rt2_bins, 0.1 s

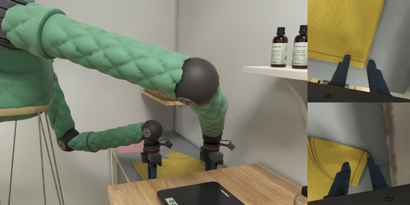R 780 -186 838, 0 -1 -100, 0 -100 1, 32. L 546 -111 835, 0 0 -100, 0 -100 0, 32. Base. Camera 208 -1131 1360, 32 93 -18, 95 -32 0

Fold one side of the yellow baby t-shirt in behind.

0 128 128 124 128 128 128 181 128 128 125 128 128 128 181 128 128 128
